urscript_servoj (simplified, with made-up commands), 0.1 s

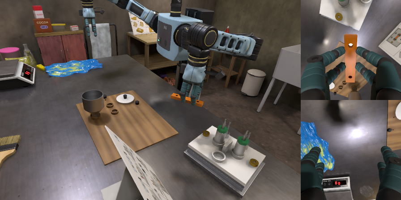R joints 124 30 -108 74 -62 98 132, 525 -169 334, 0 0 -100, 0 100 0, 112, tips 19 -66 131, 19 66 131, -19 66 131, -19 -66 131. L joints 85 118 -70 107 -82 104 33, 252 568 243, 0 -2 -100, 73 68 -1, 17, tips 19 16 130, 19 -17 131, -19 -17 130, -19 16 131. Torso joints 680. Base. Camera 587 1038 578, -31 -79 -53, -94 34 4
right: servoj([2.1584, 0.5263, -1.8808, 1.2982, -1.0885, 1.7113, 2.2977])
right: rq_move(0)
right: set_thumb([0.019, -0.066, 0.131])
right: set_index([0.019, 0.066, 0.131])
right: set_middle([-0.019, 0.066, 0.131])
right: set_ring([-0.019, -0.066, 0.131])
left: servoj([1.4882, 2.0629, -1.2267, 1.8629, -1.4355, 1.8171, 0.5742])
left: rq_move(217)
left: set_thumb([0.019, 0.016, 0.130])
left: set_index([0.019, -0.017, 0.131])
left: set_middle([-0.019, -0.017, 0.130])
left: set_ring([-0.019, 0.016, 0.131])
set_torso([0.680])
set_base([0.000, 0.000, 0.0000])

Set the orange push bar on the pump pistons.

right: servoj([2.1577, 0.5255, -1.8812, 1.2970, -1.0891, 1.7109, 2.2973])
left: servoj([1.3383, 2.1395, -1.1481, 1.6911, -1.4128, 1.7834, 0.2037])
left: rq_move(251)
left: set_thumb([0.019, 0.003, 0.126])
left: set_index([0.019, 0.003, 0.122])
left: set_middle([-0.019, 0.002, 0.122])
left: set_ring([-0.019, -0.004, 0.122])
